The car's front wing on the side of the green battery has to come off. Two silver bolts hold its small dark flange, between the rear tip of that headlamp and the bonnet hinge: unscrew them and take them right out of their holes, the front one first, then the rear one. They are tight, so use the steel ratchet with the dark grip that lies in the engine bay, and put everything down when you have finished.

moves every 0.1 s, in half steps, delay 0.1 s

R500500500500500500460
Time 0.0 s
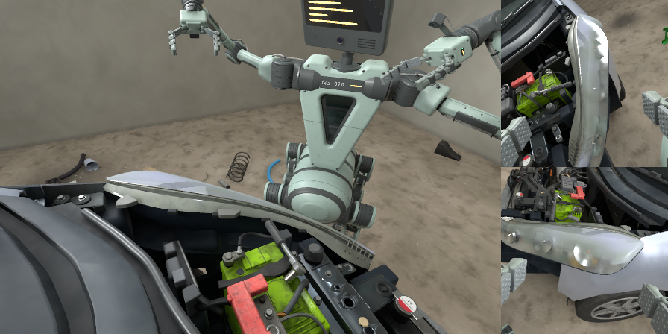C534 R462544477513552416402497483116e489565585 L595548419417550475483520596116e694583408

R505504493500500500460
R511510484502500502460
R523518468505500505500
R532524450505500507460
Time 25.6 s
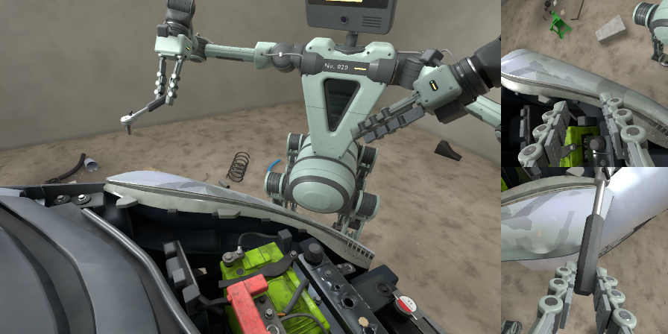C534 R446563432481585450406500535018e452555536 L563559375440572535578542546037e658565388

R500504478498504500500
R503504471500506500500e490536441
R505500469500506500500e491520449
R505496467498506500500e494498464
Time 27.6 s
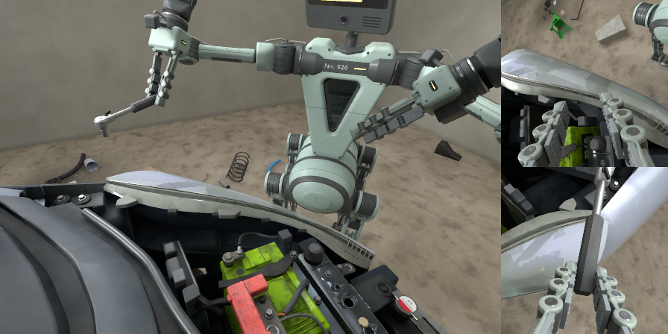C534 R447556413473585454413499550018e448549512 L563559375440572535578542546037e658565388

R500494498498502500500e500496500
R500496500e500498502
Re501496504
hold
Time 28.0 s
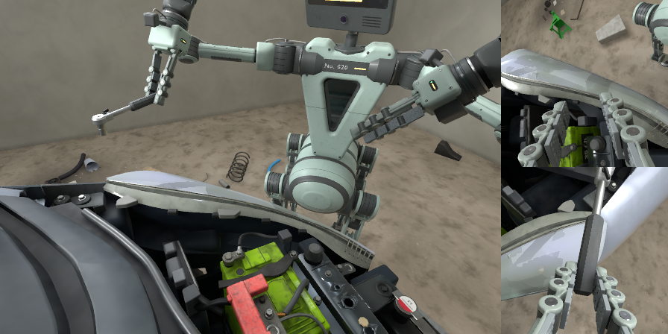C534 R447555413473585454414500551018e448548512 L563559375440572535578542546037e658565388

hold
hold
R500502490500506500500
R500506476502514498500
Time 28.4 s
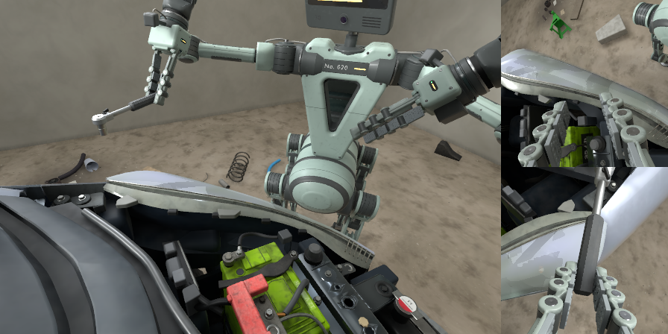C534 R447555412472585455415500552018e448547511 L563559375440572535578542546037e658565388

R501510455505524495500
R502514437505534493500
R503518420507544491500
R501522411507550491500
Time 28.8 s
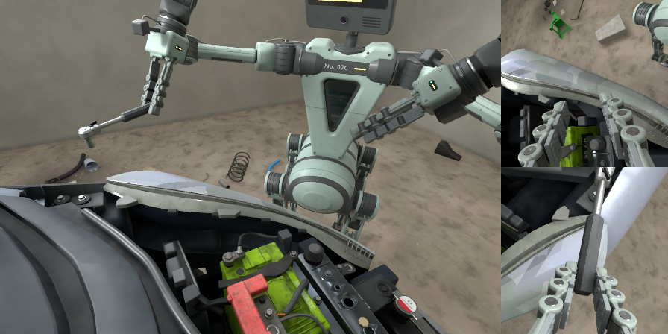C534 R447559397467590470435501576018e451545492 L563559375440572535578542546037e658565388

R501528407507550491500
R500534413507546491500
R496544440503532493500
R494550464500518498500
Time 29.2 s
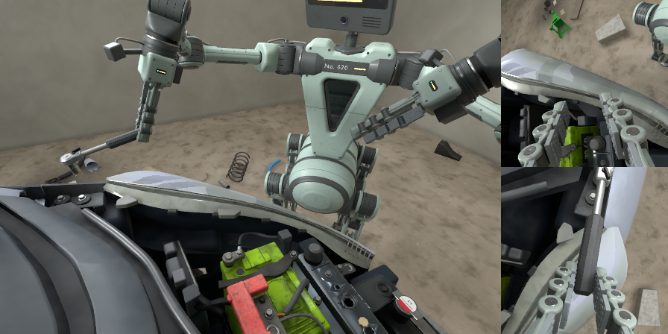C534 R447567381467593485458500591018e459543469 L563559374440572535578542546037e658565388

R491542485
R495530495 L500500500
R496522499
R496518499
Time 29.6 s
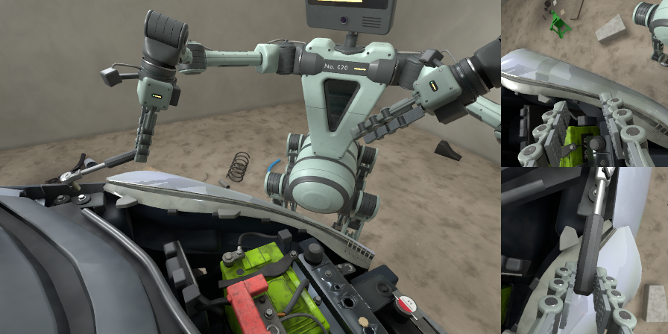C534 R445575379467593485461501592018e459547468 L563559375440572535578542546037e658565388

R498510498
R500502500
hold
hold
R502502500502502502500
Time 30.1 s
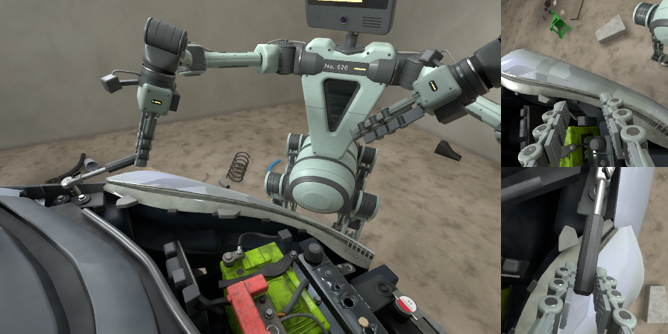C534 R445576379467593485461501592018e459548468 L563559375440572535578542546037e658565388

R504506501
R502506502
R500506500
R500506500
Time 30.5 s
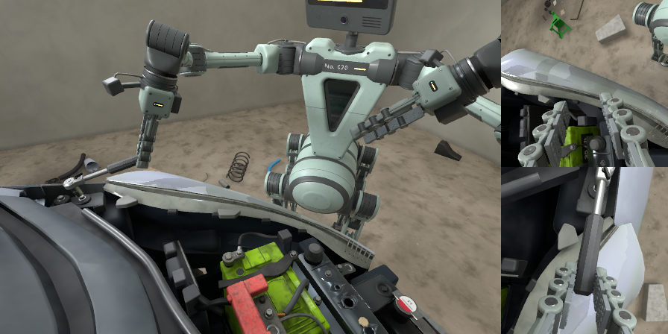C534 R446577379466593486462500593018e459548468 L563559375440572535578542546037e658565388

R502504500
R502502502
R504500501
R505500503
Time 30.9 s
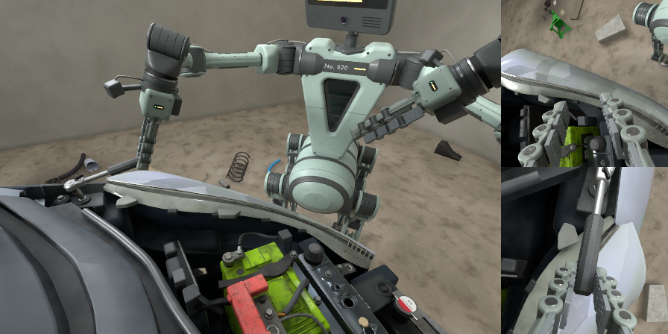C534 R446578379466593486462500592018e459548468 L563559375440572535578542546037e658565388

R507502503
R509512505497500507500
R511522504496500513500
R511528504495500517500
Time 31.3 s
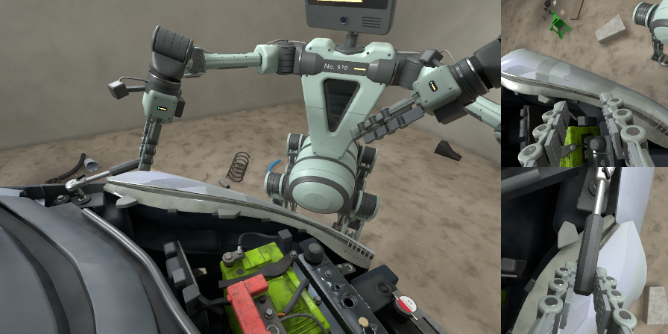C534 R447581380461591484462500592018e458550470 L563559375440572535578542546037e658565388

R509530505494500515500
R507526503494500513500
R502518502497502507500
hold
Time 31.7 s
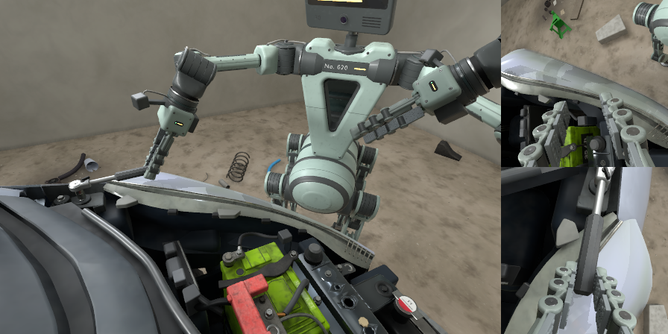C534 R448587380450584480462500593018e457553473 L563559375440572535578542546037e658565388

R502502502500500500500
hold
R502500500500500500500
hold
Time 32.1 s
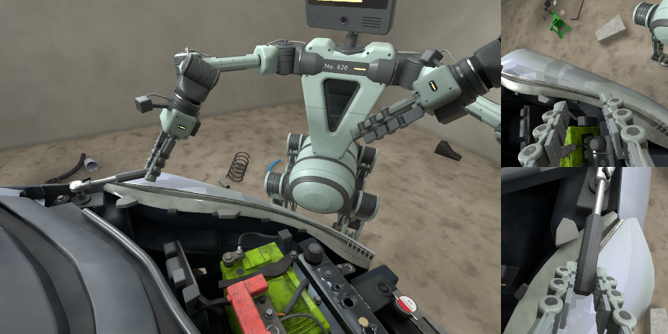C534 R448587380450584479462500592018e457554473 L563559375440572535578542546037e658565388

R500500502
R495500509495494497500
R491500518491488495500
R486500527488482492500
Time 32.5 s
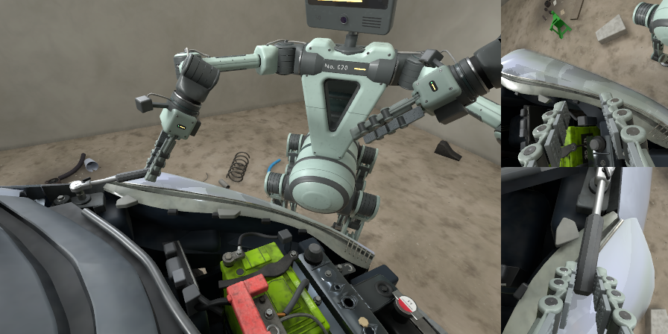C534 R448587381451584476459503591018e454554478 L563559375440572535578542546037e658565388

R481500532486478490500
R478500536491476493500
R476498537498476500500
R475496535503480504500
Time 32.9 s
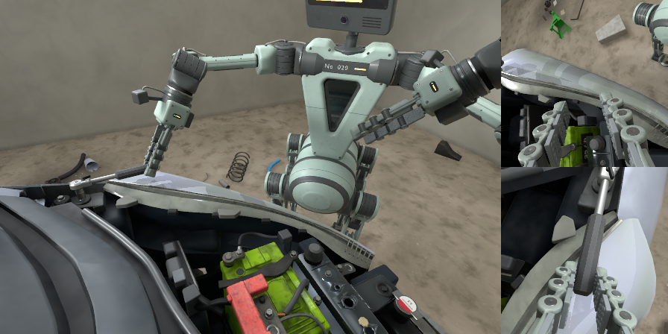C534 R445588386463584460446516583020e450556492 L563560374440572535578542546037e658566388

R477496532503486506500
R478498528505490507500
hold
hold
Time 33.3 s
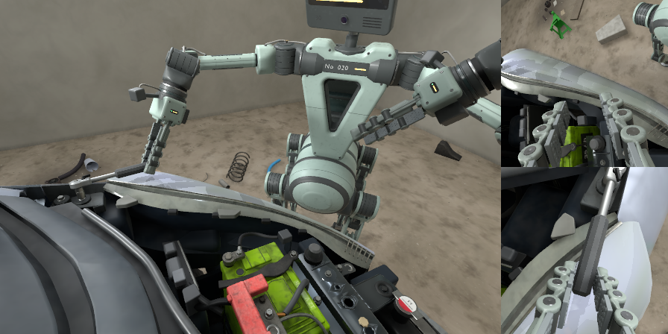C534 R445587387465583457442517579021e449556495 L563560374440572535578542546037e658565388

R477498530
R473498535505498505500
R472500537
R475504535
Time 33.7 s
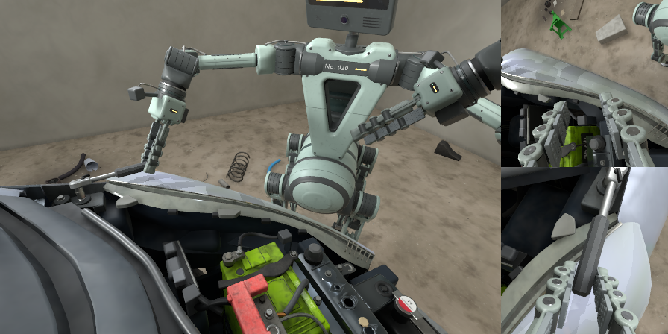C534 R444586388466583456441518579021e449556497 L563560374440572535578542546037e658565388

hold
hold
hold
hold
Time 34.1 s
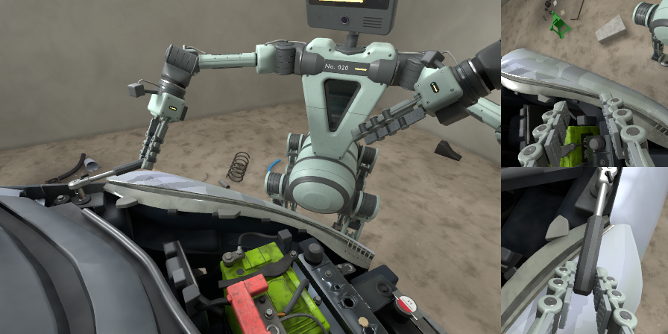C534 R443586389464582456441516579019e449556498 L563560374440572535578542546037e658566388

R476508528511490502500
R469508536513482504500
R466508538511480504500
R464508539507482505500
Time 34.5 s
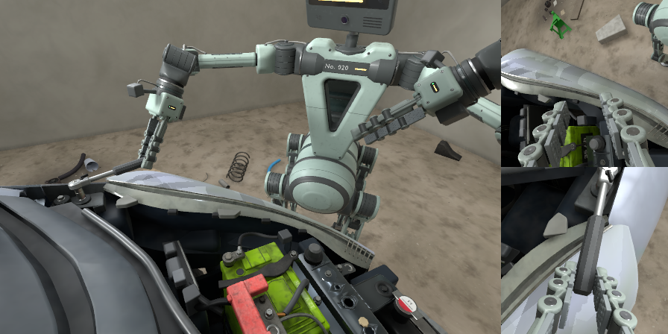C534 R442586391467583455434513574020e449556500 L563560374440572535578542546037e658565388

R466506536507486503500
R466506536507490503500
hold
R469506534507496505500
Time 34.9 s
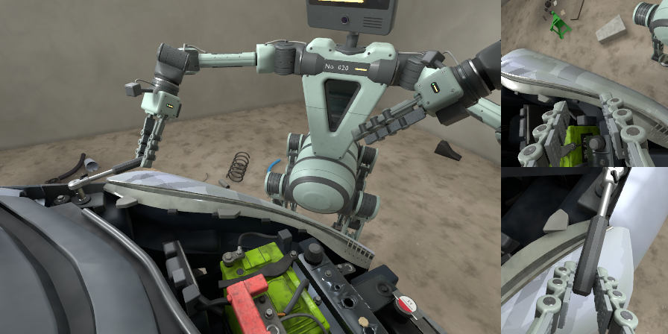C534 R441586392470583453429514569021e448556503 L563560374440572535578542546037e658565388

R469506532
hold
hold
R466504536507496507500
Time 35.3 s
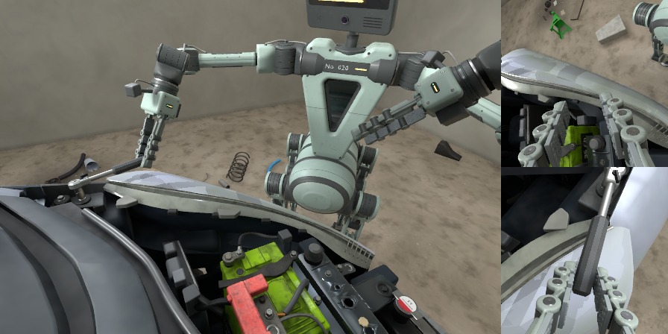C534 R441587392470583453429513569021e448556503 L563560374440572535578542546037e658565388

R460504539509496507500
R458504541509496507500
R456504542
R456504542
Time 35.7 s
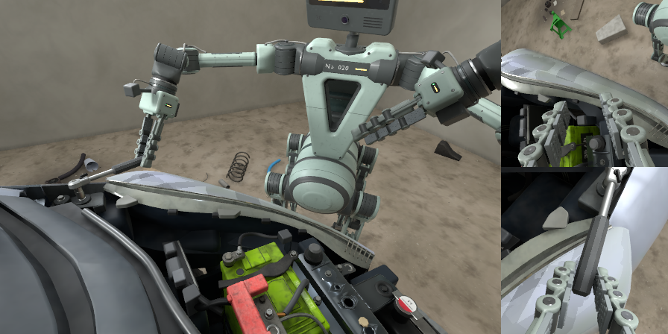C534 R440587392472584453427513567021e448556504 L563560374440572535578542546037e658565388

R458504539507500507500
R458504539
hold
R472502527503498506500
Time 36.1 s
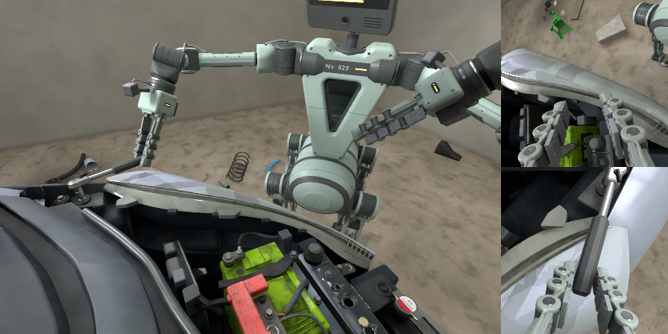C534 R437587395471584454426510566019e448556506 L563559374440572535578542546037e658565388

hold
R482502515505504505500e498490502
R493502505510506511500
R507502495517508515500
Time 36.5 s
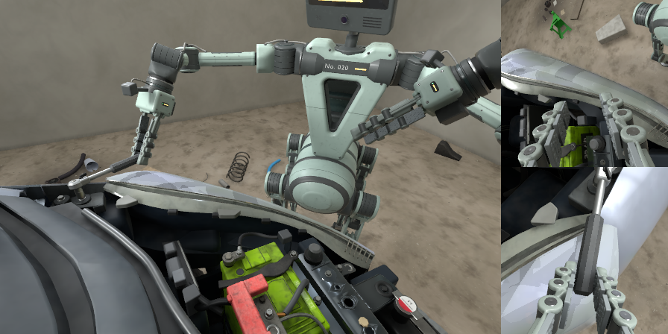C534 R437587395470584454425509566019e448555505 L563559374440572535578542546037e658565388

R514502486519512517500
R519500479516516513500
R528492463504532499500
R534488452496544488500
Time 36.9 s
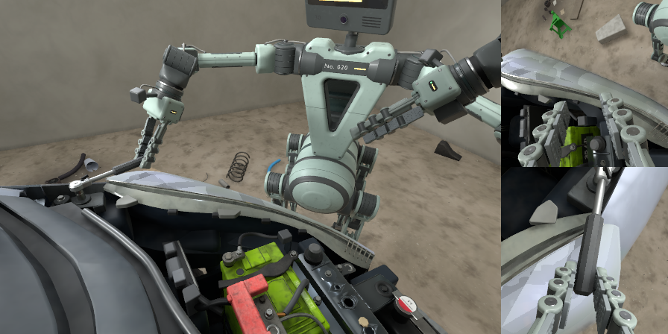C534 R441587391457585469434494575019e451554489 L563559375440572535578542546037e658565388

R533492446492546491500
R528500449494542499500
R520506460495530505500
R512508474495518507500
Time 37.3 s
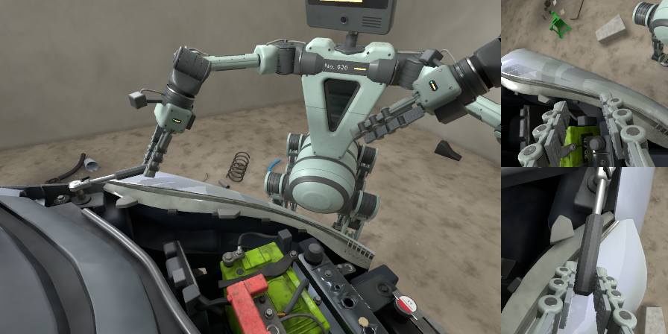C534 R448586380453586482463499593019e458553471 L563559375440572535578542546037e658565388

R506506487497508505500
hold
R500500500498498502500
hold
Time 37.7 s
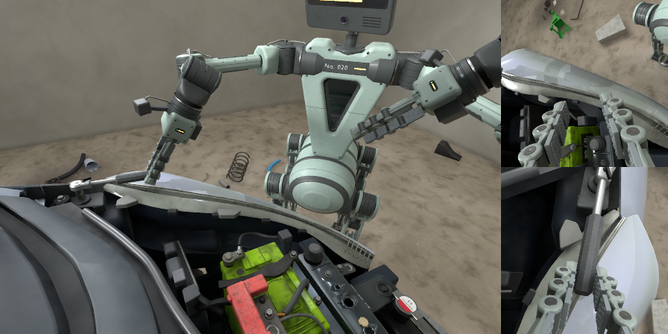C534 R449587378449584484469500595019e459553468 L563559375440572535578542546037e658565388

hold
R497498507515494504500
R494496515527490506500
R492498524523490506500
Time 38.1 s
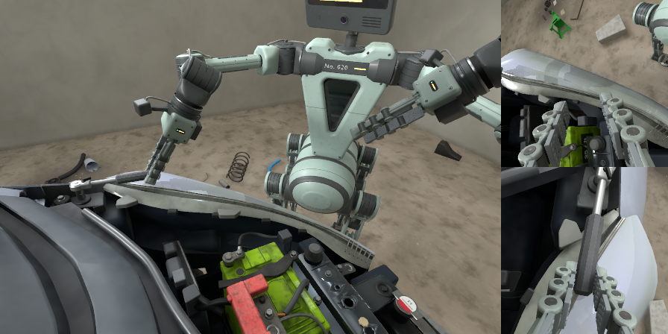C534 R449587379448585488466492594019e460552466 L563559375440572535578542546037e658565388

R487500531513490506500
R482500537509490505500
R480500538509492503500
R482500537509496503500
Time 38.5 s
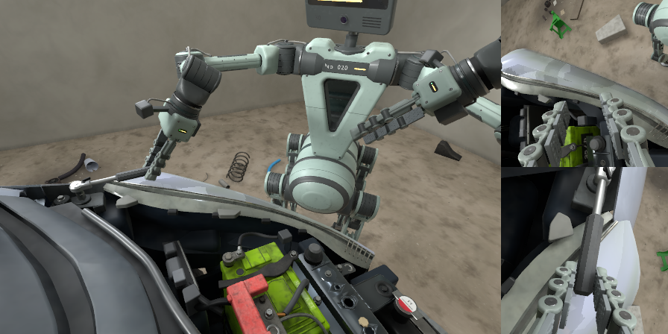C534 R447587383447584488456485588019e457552472 L563560374440572535578542546037e658565388

R482500536507498503500
R489500518
hold
hold
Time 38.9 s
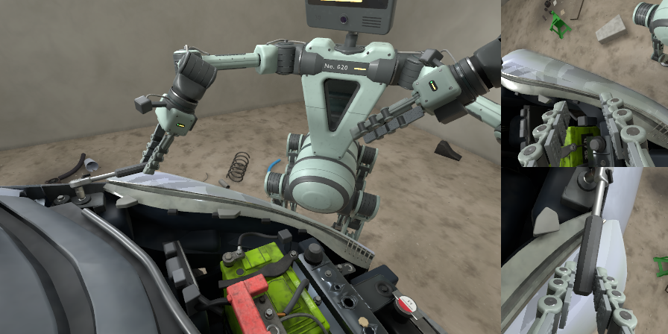C534 R445587386447584488453483587019e456552475 L563559374440572535578542546037e658565388

hold
R500498500513504504500
R505494491522504509500
R508494485531504513500e538472435
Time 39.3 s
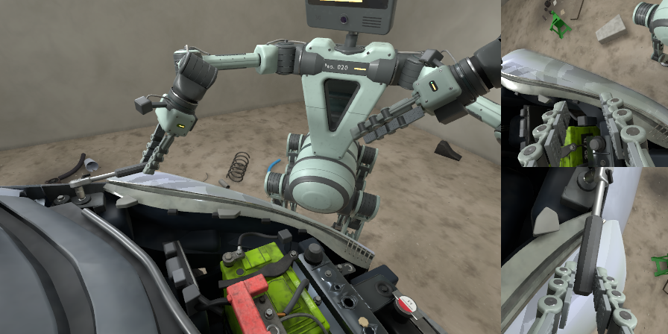C534 R445586386445583493454478586019e458551470 L563559375440572535578542546037e658565388

R508496485533504517500e545462430
R506492485532502519500e546462437
R502488489527500516500e541464453
R499480494519498507500e528464475
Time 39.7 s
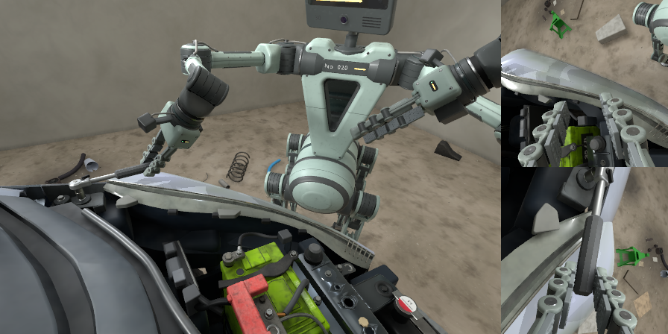C534 R447585383436575514460451578019e468543456 L563559375440572535578542546037e658565388

R494470499512494500500e513462496
R484464511509484492500e494454523
R475464522510474486500e477458544
R470470527511470484500
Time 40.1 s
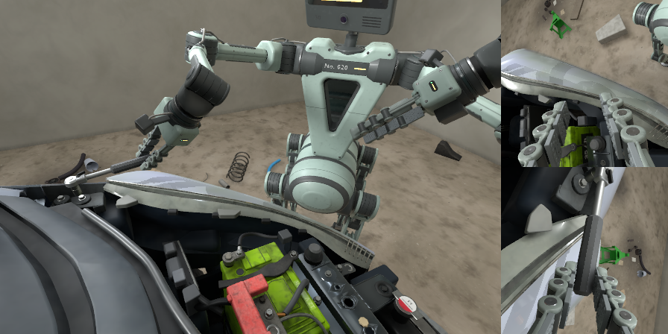C534 R444579384437576517452445568019e468534459 L563559374440572535578542546037e658566388

R472480525510470486500
R482490515507480493500
R493496507502492500500
R498500500500498502500
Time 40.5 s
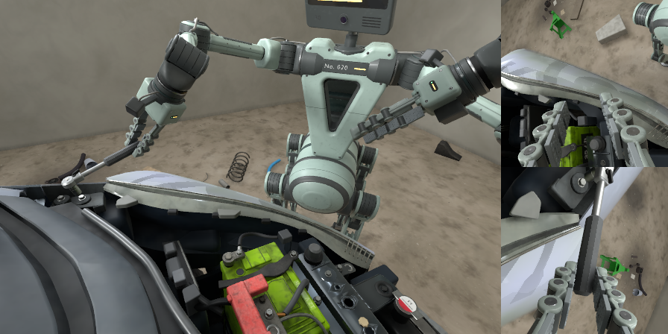C534 R439575388441580510436446554019e463532466 L563559375440572535578542546037e658565388

R500500500
hold
hold
R500502500
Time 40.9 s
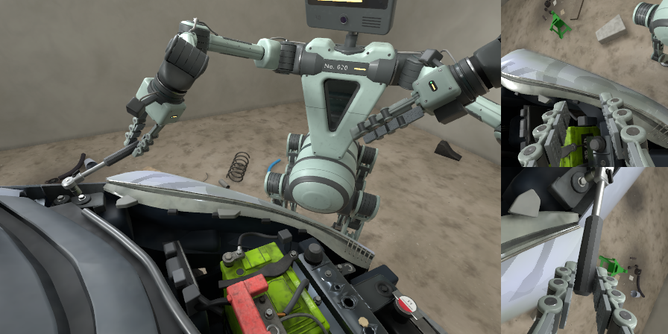C534 R439575389441580510436445554019e463532466 L563559375440572535578542546037e658565388

R500506500500498500500
R500508500
R502508500
R502506500
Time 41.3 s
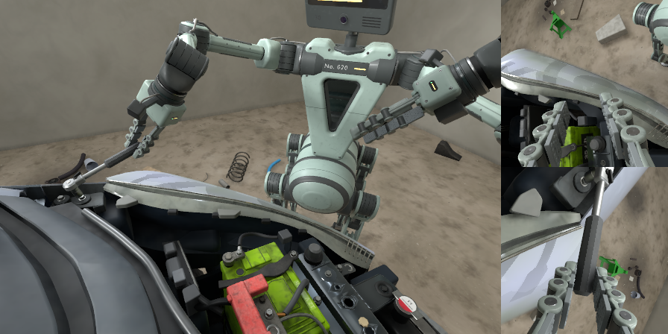C534 R439577388441580510435445553019e463533466 L563559375440572535578542546037e658565388

R500504500
R502502502
R505502505
R505502505
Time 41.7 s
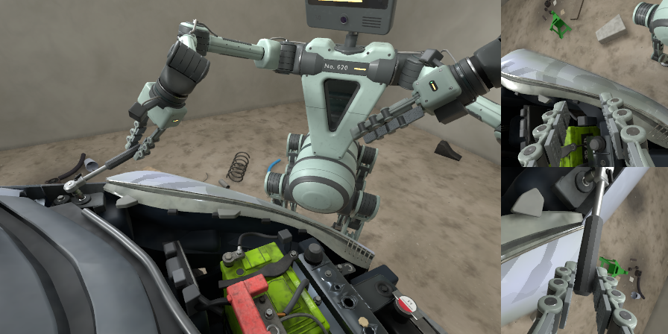C534 R440578389440580509435445553019e463533467 L563559375440572535578542546037e658565388

R505502505500500500500
R505512505494500503500
R507522507491500508500
R507530507488500512500
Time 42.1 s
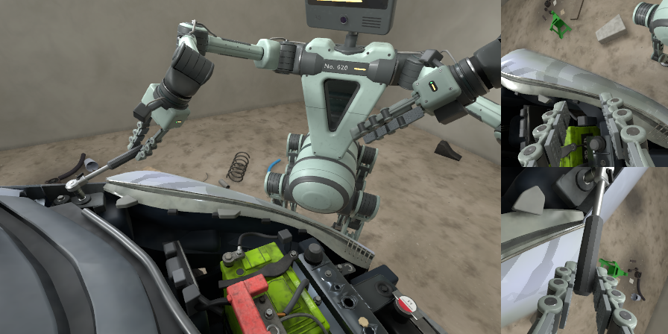C534 R441579390438578506437445555019e461535470 L563559375440572535578542546037e658565388

R507532507488500512500
R505526505491500510500
R502520502495500505500
hold
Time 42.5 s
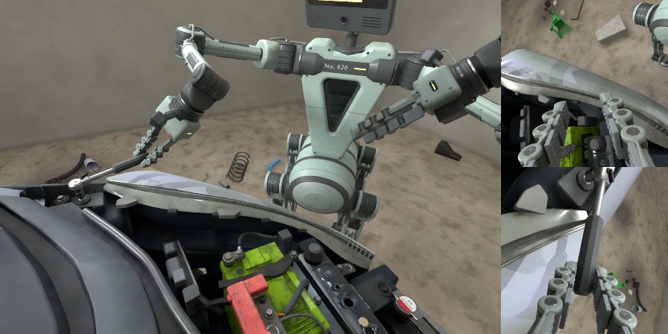C534 R442586391429571499444444561019e459537472 L563559375440572535578542546037e658565388

R500506500
hold
hold
R500496498505500495500
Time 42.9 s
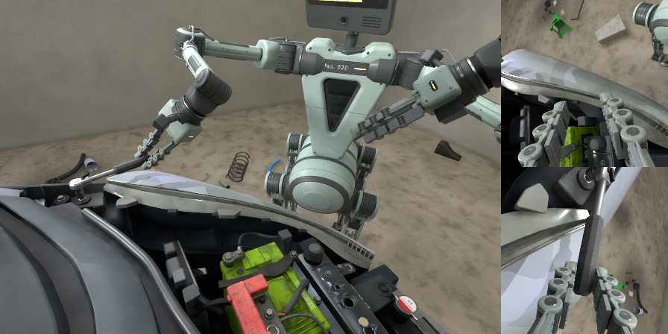C534 R442586391429571499444444561019e459537472 L563559375440572535578542546037e658565388

R499490496507500495500
R499488496507500495500
R498488498507500495500
R496490501505500495500
